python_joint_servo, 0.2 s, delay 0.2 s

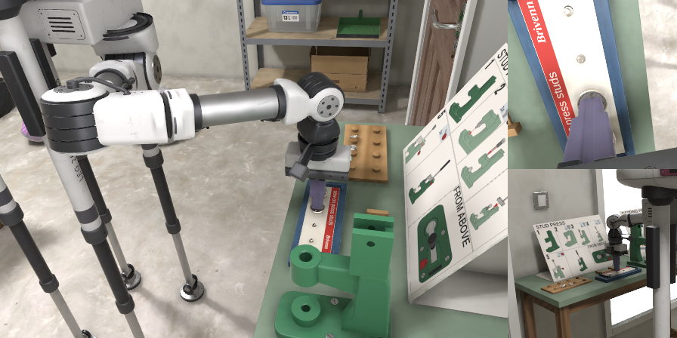R joints 75 104 -92 113 -78 82 -56, 674 -142 43, 0 1 -100, -100 -5 -1, 0. Torso joints 560. Camera 776 -756 596, -27 75 -60, 95 29 -8
arm.servo_j([1.309, 1.809, -1.610, 1.965, -1.363, 1.437, -0.980])
arm.gripper.move(0.000)
torso.move(0.560)

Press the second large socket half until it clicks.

arm.servo_j([1.306, 1.799, -1.626, 1.966, -1.378, 1.426, -0.977])
